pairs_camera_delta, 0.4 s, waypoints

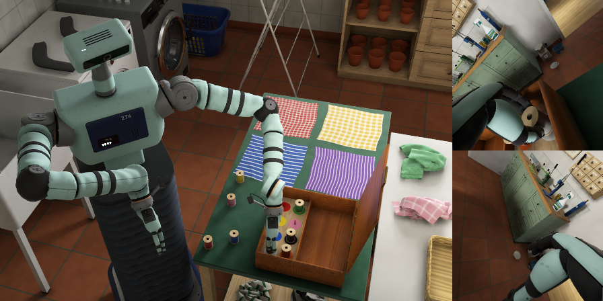R -210 269 1581, 5 72 69, 39 63 -67, 81, tips 13 -10 103, 18 89 104, 3 90 105. L 152 320 1771, 5 72 69, 0 -69 72, 26, tips 13 -19 104, 18 -58 106, 4 -57 105. Base. Camera 1550, -5 -72 -69

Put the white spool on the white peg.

R: position x=+0 y=+0 z=+0 | L: position x=+1 y=+6 z=+6 grip=-15 thumb thumb_x=+1 thumb_y=-7 thumb_z=-1 index index_x=+0 index_y=+6 index_z=-1 middle middle_x=+0 middle_y=+2 middle_z=-1 | base forward=+0 left=+0 turn_left=+0.0
